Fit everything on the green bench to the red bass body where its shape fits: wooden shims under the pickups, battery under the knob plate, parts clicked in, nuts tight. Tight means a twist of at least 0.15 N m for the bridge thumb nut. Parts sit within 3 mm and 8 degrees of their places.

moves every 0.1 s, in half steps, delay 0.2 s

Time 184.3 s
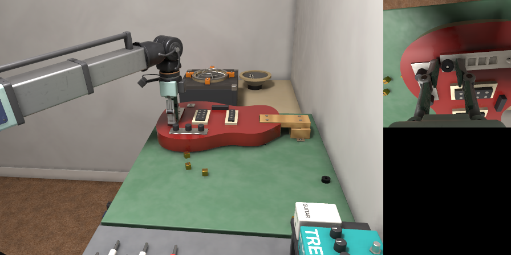C526 R479612501500600500499500600030e461557484

R500500500500444500500
hold
R500500500500492500471
hold
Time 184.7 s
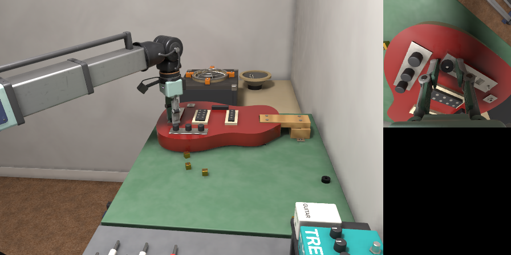C526 R479612501500600500450500587029e461557484

hold
hold
hold
hold
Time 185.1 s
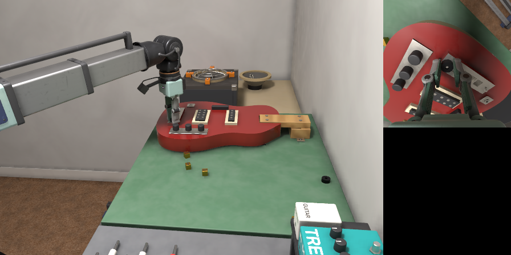C526 R479612501500600500448500586021e461557484

R501502498498508499500
R501502498498542499500
R501502498500584500500
R501502498500618500500
